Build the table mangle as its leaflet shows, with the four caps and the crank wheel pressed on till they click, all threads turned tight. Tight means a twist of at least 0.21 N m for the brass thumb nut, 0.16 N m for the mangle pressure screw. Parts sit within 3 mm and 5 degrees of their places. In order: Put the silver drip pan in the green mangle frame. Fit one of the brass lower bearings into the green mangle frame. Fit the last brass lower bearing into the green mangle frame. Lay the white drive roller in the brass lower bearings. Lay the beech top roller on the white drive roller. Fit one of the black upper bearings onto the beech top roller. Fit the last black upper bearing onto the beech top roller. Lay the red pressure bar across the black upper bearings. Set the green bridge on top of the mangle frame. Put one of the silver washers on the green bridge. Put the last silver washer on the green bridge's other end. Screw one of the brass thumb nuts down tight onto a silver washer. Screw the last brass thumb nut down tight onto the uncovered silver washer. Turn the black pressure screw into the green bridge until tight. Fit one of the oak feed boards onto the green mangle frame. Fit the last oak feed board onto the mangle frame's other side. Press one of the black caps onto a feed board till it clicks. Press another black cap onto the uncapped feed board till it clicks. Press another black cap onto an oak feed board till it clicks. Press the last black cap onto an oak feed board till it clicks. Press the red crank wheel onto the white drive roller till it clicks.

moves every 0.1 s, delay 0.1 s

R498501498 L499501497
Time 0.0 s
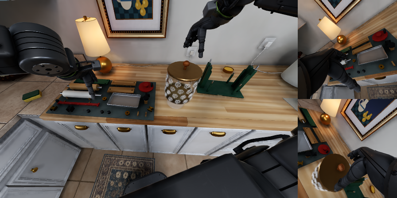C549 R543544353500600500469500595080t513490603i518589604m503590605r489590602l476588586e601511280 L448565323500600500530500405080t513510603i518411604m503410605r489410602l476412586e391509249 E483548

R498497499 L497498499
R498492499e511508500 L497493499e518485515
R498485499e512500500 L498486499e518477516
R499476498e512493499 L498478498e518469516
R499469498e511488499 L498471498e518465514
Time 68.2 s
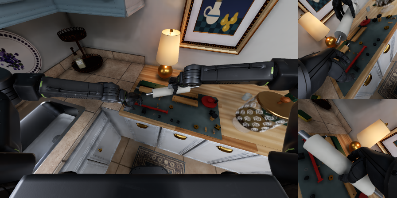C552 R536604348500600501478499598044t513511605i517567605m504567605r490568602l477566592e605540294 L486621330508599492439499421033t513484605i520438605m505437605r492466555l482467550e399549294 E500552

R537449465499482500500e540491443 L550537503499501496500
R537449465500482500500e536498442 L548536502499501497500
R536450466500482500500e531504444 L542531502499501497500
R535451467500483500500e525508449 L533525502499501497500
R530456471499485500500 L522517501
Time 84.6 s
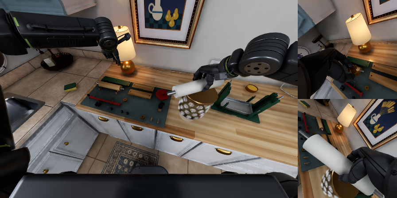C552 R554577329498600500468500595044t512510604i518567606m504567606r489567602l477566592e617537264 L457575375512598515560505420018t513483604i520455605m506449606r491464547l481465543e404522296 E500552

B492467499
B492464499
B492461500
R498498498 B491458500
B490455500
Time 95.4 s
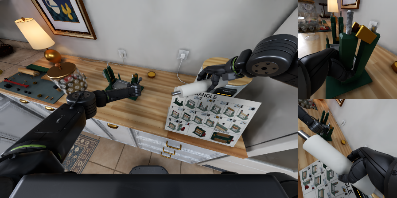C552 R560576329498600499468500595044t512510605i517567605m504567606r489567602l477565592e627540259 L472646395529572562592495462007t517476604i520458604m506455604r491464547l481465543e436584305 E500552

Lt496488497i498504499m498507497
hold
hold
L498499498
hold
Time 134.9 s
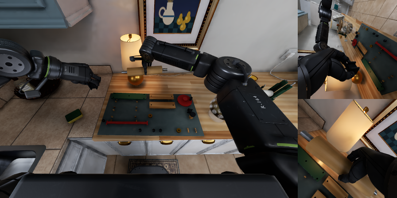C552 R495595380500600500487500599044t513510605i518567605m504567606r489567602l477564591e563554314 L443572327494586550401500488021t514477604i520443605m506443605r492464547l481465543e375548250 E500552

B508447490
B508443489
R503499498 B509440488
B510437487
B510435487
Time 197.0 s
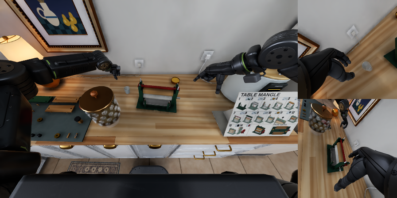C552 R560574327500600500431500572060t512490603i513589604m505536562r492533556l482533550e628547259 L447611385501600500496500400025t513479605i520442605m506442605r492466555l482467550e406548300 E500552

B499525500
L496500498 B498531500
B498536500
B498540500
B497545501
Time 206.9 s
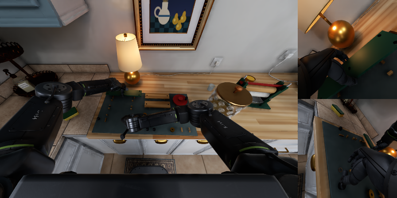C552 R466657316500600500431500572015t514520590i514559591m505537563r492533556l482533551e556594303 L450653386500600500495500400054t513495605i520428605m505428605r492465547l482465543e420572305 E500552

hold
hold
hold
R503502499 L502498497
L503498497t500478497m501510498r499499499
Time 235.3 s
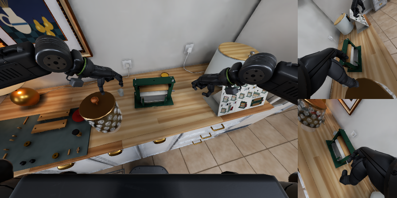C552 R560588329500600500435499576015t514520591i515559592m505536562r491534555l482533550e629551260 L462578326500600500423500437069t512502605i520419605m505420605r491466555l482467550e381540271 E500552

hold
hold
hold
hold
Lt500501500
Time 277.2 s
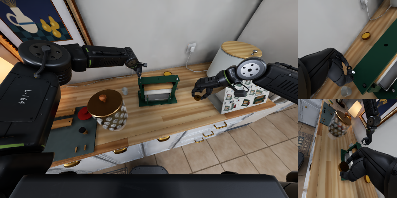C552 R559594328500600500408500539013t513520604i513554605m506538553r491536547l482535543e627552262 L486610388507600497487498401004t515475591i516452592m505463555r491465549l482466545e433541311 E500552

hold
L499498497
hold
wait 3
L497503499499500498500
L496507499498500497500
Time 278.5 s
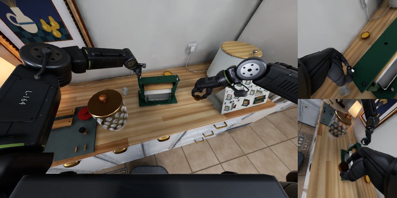C552 R559594328500600500408500539013t513520604i513554605m506538553r491536547l482535543e627552262 L485612388510599496487497401004t515475591i516452592m505463555r491465549l482466545e432543311 E500552

L499503499
L499505499
L499505499
L499506498
L499506498
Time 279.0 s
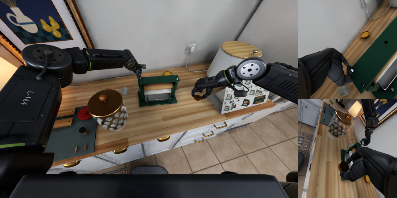C552 R559594328500600500408500539013t513520604i513554605m506538553r491536547l482535543e627552262 L485613388510599496487497401004t515475591i516452592m505463555r491465549l482466545e432544311 E500552

L499508499
L499507499
hold
hold
hold
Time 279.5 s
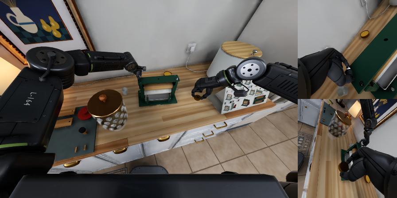C552 R559594328500600500408500539013t513520604i513554605m506538553r491536547l482535543e627552262 L485616388510599496487497401005t515475591i516453592m505463555r491465549l482466545e433545311 E500552

R497501508 Li500502499
R495503518t501513498i501489497 Lt500499500i500501500
R493506531499500500500 Lt500501500i500499500
R492508540 Lt500502500
R491510545499500500500 Lt500503500i500497500
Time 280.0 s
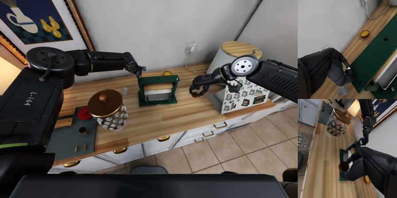C552 R558595335500600499408500539013t513520605i513555605m506538553r491536547l482535543e625553268 L485616388510599496487497401005t515476591i516452592m505463555r491465549l482466545e433546312 E500552

R491510548 Lt499506500i499491500m500500503r500501502l500501502
R490510548500500501500 Li499490500m500500505r500501504l500501503
R490509549e471505541 Lt500501499m500500505l500501503
R490509549500501501500e468502541 Lt500499499m500500504r500501504l501500503
R490510549500501500500e464504541 Ll501501502
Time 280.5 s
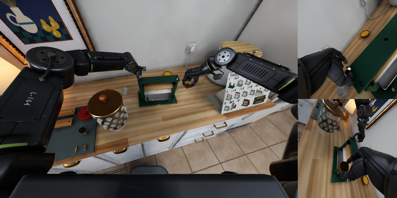C552 R555600355499600497408500538013t513521605i513555605m506538553r491536547l482535543e616555284 L485616388510599496487497401015t514481591i515442592m505463560r491466553l482467548e433546311 E500552

R490510550500501500500e460506540 Lm500500502r500500502l500500501
R490510549500500500500 Ll500500501
R491509545500500500500
R492508540
R493506532 L499493498
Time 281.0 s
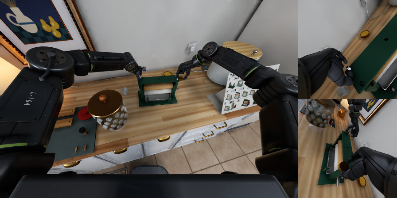C552 R551604376498600495408500539013t513521605i513555605m506538553r491536547l482535543e600557299 L485616388510599496487497401015t514480590i515441592m505463562r492466555l482467550e433545311 E500552

R494505523 L499485497
R496502512 L498474497e498488498
L494468497500501500500e495485497
L480470498501502500500e485486494
L464478498501504501500
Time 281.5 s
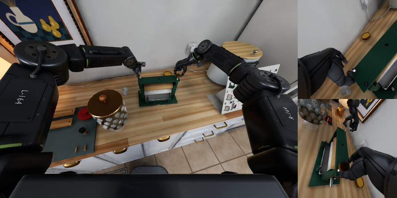C552 R549606384498600496408500539013t513521605i513555605m506538553r491536547l482535543e588559306 L484608387510599496486497401015t514480590i515441592m505463562r492466555l482467550e431541310 E500552

L452487498501506501500
L448494498500506501500
L454498498500505501500
L465499498500504501500
L479499498
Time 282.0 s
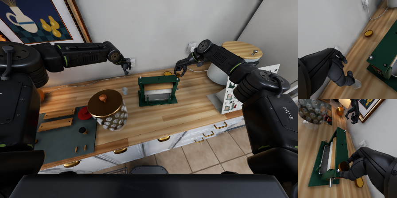C552 R549606384498600496408500539013t513521605i513555605m506538553r491536547l482535543e588559306 L466604387508600496479498402015t514480590i515441592m505463562r492466555l482467550e419540305 E500552

R501499498
hold
hold
R500499498499500500500t500512497
hold
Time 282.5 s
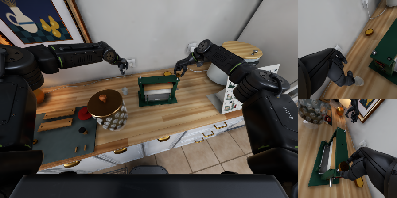C552 R549606384498600496408500539013t513521605i513555605m506538553r491536547l482535543e588559306 L462604387508600496478498403015t514480590i515441592m505463562r492466555l482467550e415541304 E500552

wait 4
R499499498 L501499498
hold
L501499498
hold
hold
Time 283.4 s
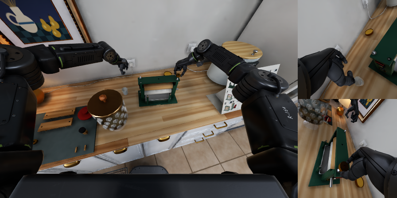C552 R549606384498600495408500539013t513521605i513555605m506538553r491536547l482535543e587559307 L463604387508600496478498403015t514480590i515441592m505463562r492466555l482467550e415541304 E500552

R500500498
R500502498
R501504499
R501505499500500499500
R501505499
R500505498
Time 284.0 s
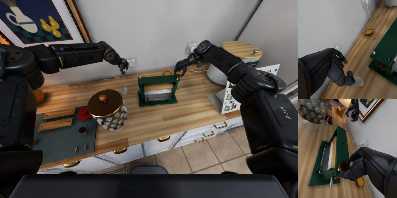C552 R550607385499600495408501539013t513521605i513555605m506538553r491536547l482535543e587560307 L463604387508600496478498403015t514480590i515441592m505463562r492466555l482467550e415541304 E500552

R500505498
R500505498
R500506498
R500506498
R500506498
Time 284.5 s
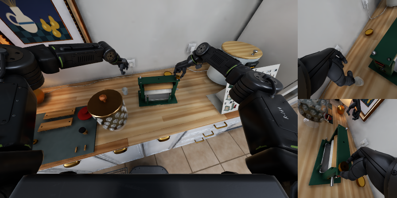C552 R550610385499600495408501539013t513521605i513555605m506538553r491536547l482535543e586561307 L463604387508600496478498403015t514480590i515441592m505463562r492466555l482467550e415541304 E500552

R500506498t500513497i502487497
hold
R500499498
hold
hold
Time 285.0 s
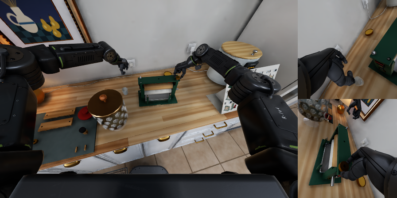C552 R550611385499600495408501539012t512521604i513554606m506538552r491536547l482535543e586562308 L463604387508600496478498403015t514480590i515441592m505463562r492466555l482467550e415541304 E500552

hold
hold
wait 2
R499501498500501500500
R500501497500508500500
R500501497500516500500
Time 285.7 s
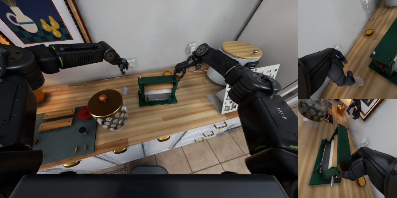C552 R550611385499600495408501540012t512521605i513554606m506538552r491536547l482535543e586561307 L463604387508600496478498403015t514480590i515441592m505463562r492466555l482467550e415541304 E500552

R501500497500521500500
R501500498500524500500t503513497
R501500498500524500500
R500500498500525500500
R500500497500524500500
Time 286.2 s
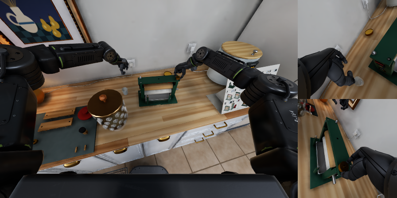C552 R550611385498600495425502566012t511521605i513554606m506538552r491536547l482535543e594560303 L463604387508600496478498403015t514480590i515441592m505463562r492466555l482467550e415541304 E500552

R500500497500524501500e510489494
R500500498500524501500t505513497i502488496
R500500498500525500500
R499500498500525500500
R499500497500524500500
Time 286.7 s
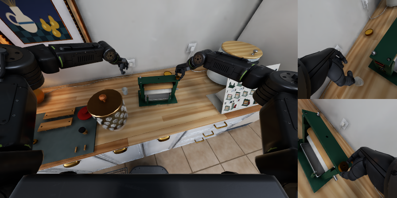C552 R550611385496600496453502588012t511521605i513554605m506538552r491536547l482535543e598555301 L463603387508600496478498403015t514480590i515441592m505463562r492466555l482467550e415540304 E500552

R499500497500524500500
R499500498500524500500
R498500498501524500500
R498500498500524500500
R498500498500525500500e491495506
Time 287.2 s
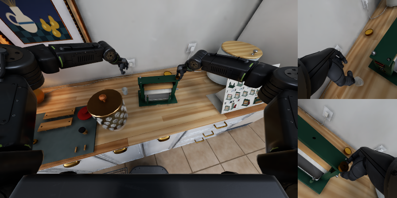C552 R551611384495600498486501599012t511521605i513554605m506538552r491536547l482535543e599552301 L463603387508600496478498403015t514480590i515441592m505463562r492466555l482467550e415540304 E500552

R498500498500525499500
R498500498500525499500
R498500498500524499500
R498500499500524500500t506513497
R498500499500523500500
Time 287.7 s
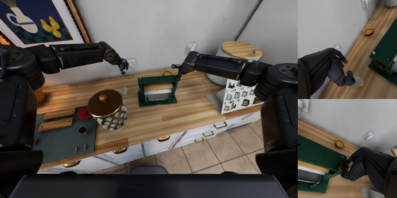C552 R551611384495600500521501598012t511521605i513554605m506538552r491536547l482535543e596551303 L463604388508600496478498403015t514480590i515441592m505463562r492466555l482467550e415541304 E500552

R498498499500517499500
R498496499
hold
R498497500500501500500
hold
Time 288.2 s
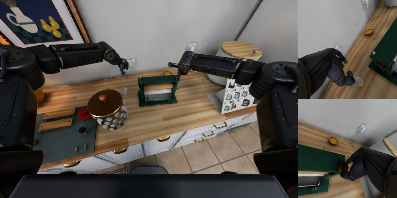C552 R551611384495600501539501592013t512520605i513553605m506538552r491536547l482535543e593551304 L463604387508600496478498403015t514480590i515441592m505463562r492466555l482467550e415541304 E500552

hold
R496497501
R495496502500498500500t507514497i501490497
R495496503501492500500e497497502
R496496503501484500500
R496497502501479500500
R496497502500476500500
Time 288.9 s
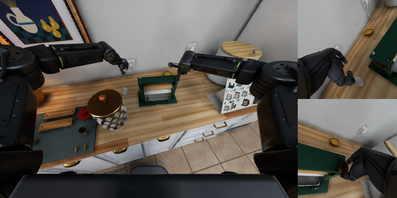C552 R550611384495600501532501595014t512519605i513553605m506538552r491536547l482535543e593550304 L462604388508600496478498403015t514480590i515441592m505463562r492466555l482467550e414541304 E500552

R496497502500475500500
R496497502500475501500
R495497502501475501500
R495496501501475501500
R495496501501475500500
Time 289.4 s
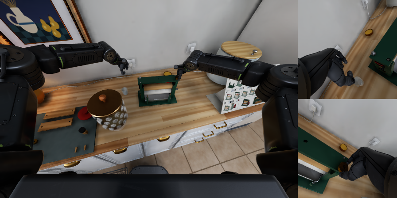C552 R550611385495600498498502600014t514519605i513553605m506538552r491536547l482535543e597551302 L462604388508600496478498403015t514480590i515441592m505463562r492466555l482467550e414541304 E500552

R495497501501475500500
R495497501501475500500
R495497501501475501500t503516496
R495496500500475501500
R495497500500475501500
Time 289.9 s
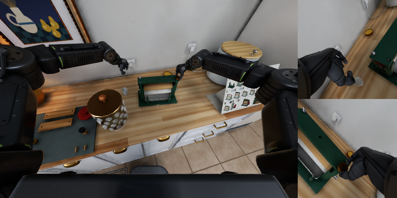C552 R550611385496600497463501593014t515518605i513552605m506538552r491536547l482535543e598554301 L462604387508600496478498403015t514480590i515441592m505463562r492466555l482467550e414541304 E500552

R495497500501475500500
R495497500501475500500e487510508
R495497499501475500500e485507510
R495497499500475501500t501515496
R495496499500475501500
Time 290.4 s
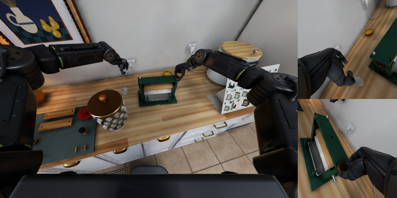C552 R550611385498600495433502574013t515519605i513552605m506538552r491536547l482535543e595558302 L462604387508600496478498403015t514480590i515441592m505463562r492466555l482467550e414541304 E500552

R496496499500475501500
R495497499501474501500
R496497498501476501500
R496497498501483501500t499515496
R497497498500490500500
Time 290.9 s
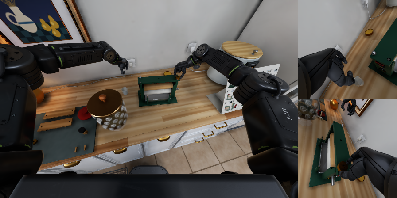C552 R550610385499600495411501546013t516519605i513552605m506538552r491536547l482535543e587561306 L463603387508600496478498403015t514480590i515441592m505463562r492466555l482467550e415540304 E500552

hold
hold
hold
hold
R498497498501500501500
R498498498
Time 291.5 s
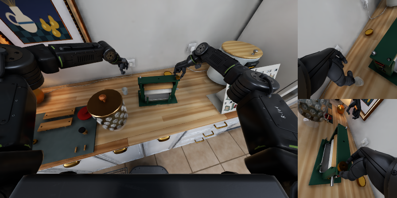C552 R549610385499600494408502539013t515520605i513553605m506538552r491536547l482535543e584561308 L463603387508600496478498403015t514480590i515441592m505463562r492466555l482467550e415540304 E500552

Rt498515496
hold
hold
R498499498500499500500
R498500498500500500500
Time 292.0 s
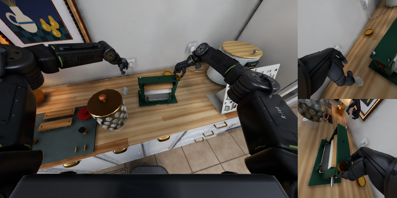C552 R549610385499600495408501539012t514520605i513553605m506538552r491536547l482535543e585561308 L463603387508600496478498403015t514480590i515441592m505463562r492466555l482467550e415540304 E500552

R498500498500507500500
R499500498500515500500
R499500498500520500500
R500500498500523500500
R500499498500524500500e517492491
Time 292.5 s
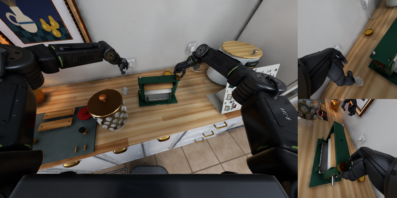C552 R550611385499600494414502551012t511520604i513552605m506538552r491536547l482535543e589561306 L463603387508600496478498403015t514480590i515441592m505463562r492466555l482467550e415540304 E500552

R500499498500524501500t504514497
R500499498501524501500
R499499498501524501500
R499499498500524500500
R499499498500525500500
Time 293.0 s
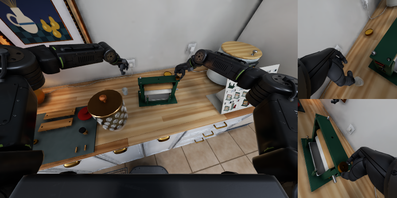C552 R550612385497600496437501578012t510521604i513552605m506538552r491536547l482535543e596558302 L463604387508600496478498403015t514480590i515441592m505463562r492466555l482467550e415541304 E500552

R499499498500525500500t506514497e502486500
R499499498500525500500
R499499498500524500500
R498499498500524500500
R498499498500524500500
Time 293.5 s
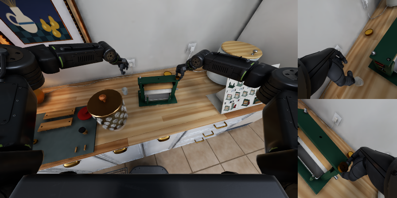C552 R550611385495600497468501595012t510520604i513552605m506538552r491536547l482535543e598552301 L463603387508600496478498403015t514480590i515441592m505463562r492466555l482467550e415541304 E500552

R498499498500525500500
R498499498500525500500t507514497
R498499498500525499500
R497499498500525499500e488495507
R497499498500525499500
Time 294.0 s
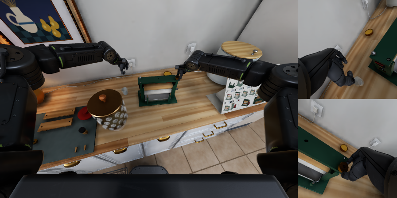C552 R551611384494600499503501600012t510520604i513553605m506538552r491536547l482535543e597550302 L463603388508600496478498403015t514480590i515441592m505463562r492466555l482467550e415541304 E500552

R497499499500524499500t508514497
R497499499500523499500
R497497499500517500500
R497495500
hold
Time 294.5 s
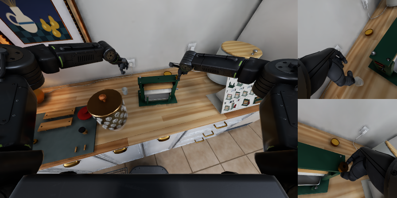C552 R551611384494600501535501594012t511520604i513553605m506538552r491536547l482535543e593548304 L463603388508600496478498402015t514480590i515441592m505463562r492466555l482467550e415541304 E500552

hold
hold
hold
R496496499t504508499i500496499
R495496498t500499500i500499500
R494496496i500501500
